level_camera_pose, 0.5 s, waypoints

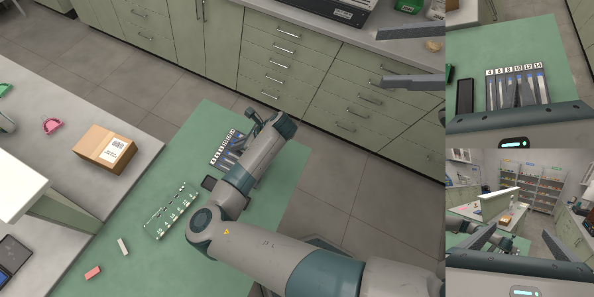R 334 326 388, -93 29 23, 23 -2 97, 128. L 69 787 434, -43 87 24, 49 0 87, 10. Camera 816, 2 88 47, 100 -3 0
R584581347407529523523498597128 L517697358457587524549500587010

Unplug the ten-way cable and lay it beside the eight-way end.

L517697358457587524549500587025
